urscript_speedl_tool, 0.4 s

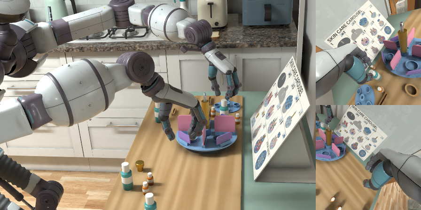R 18 608 1095, -1 100 0, 99 1 14, 38, tips 21 29 153, 34 87 155, 9 87 155. L 194 691 1538, 2 100 -2, -77 3 64, 28, tips 21 -34 153, 34 -82 155, 9 -83 154. Base. Camera 821, -4 42 90, 100 8 0

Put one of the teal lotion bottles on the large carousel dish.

speedl(in_tool([0.000, 0.000, 0.000, 0.00, 0.00, 0.00]), a=5) # right
rq_move(174) # right
set_thumb([0.000, 0.000, 0.000]) # right
set_index([0.000, 0.000, 0.000]) # right
set_middle([0.000, 0.000, 0.000]) # right
speedl(in_tool([-0.004, 0.001, 0.066, -0.01, -0.02, 0.00]), a=5) # left
rq_move(194) # left
set_thumb([0.000, 0.000, 0.000]) # left
set_index([0.000, 0.000, 0.000]) # left
set_middle([0.000, 0.000, 0.000]) # left
set_base([0.000, 0.000, 0.000])
